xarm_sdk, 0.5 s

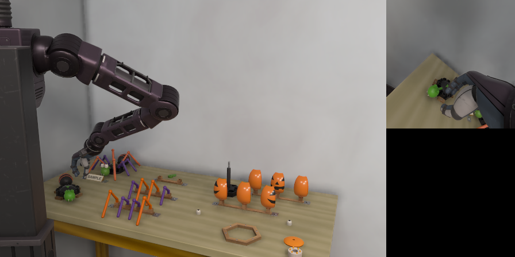R 313 -117 112, 9 4 -99, 58 81 9, 26, tips 13 23 104, 20 58 105, 5 66 105, -9 34 55, -18 33 50. Base. Camera -1007 -462 611, 97 -4 -24, -4 -100 0
arm.set_servo_cartesian([312.9, -116.8, 111.9, 175.0, 2.8, 144.2])
arm.set_gripper_position(278)
arm.move_thumb(12.9, 22.7, 103.9)
arm.move_index(19.8, 57.7, 105.0)
arm.move_middle(5.1, 65.5, 105.0)
arm.move_ring(-8.7, 33.9, 54.9)
arm.move_little(-17.6, 32.6, 49.6)
base.move(0.0, 0.0, 0.0)

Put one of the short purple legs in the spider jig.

arm.set_servo_cartesian([263.4, -201.7, 127.8, 171.3, 5.3, 148.1])
arm.set_gripper_position(280)
arm.move_thumb(12.1, 19.7, 104.4)
arm.move_index(19.8, 58.8, 105.1)
arm.move_middle(5.1, 59.1, 105.0)
arm.move_ring(-8.7, 34.0, 55.8)
arm.move_little(-17.6, 32.7, 50.6)
